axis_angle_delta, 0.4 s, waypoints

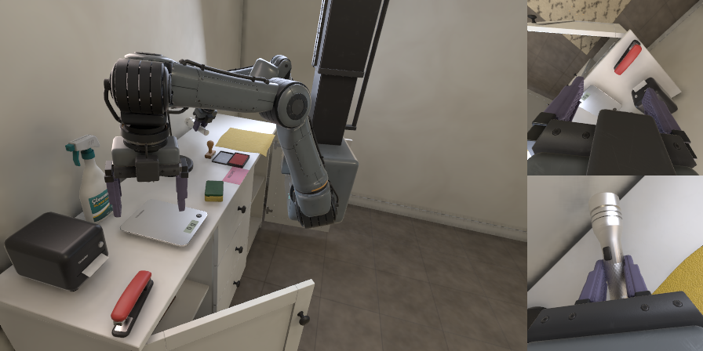R 493 -430 877, 36 -32 -88, -73 -68 -6, 29. L 407 504 1110, 5 -3 -100, 95 32 4, 94. Base. Camera 240 934 1439, -5 -86 -51, -100 1 9

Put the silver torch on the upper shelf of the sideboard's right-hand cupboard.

right position: -1.1 -0.2 1.0; rotation: 0.98 -0.06 0.21 2.2; gripper: 0.0
left position: 0.0 0.0 0.0
base: 0.0 0.0 0.0
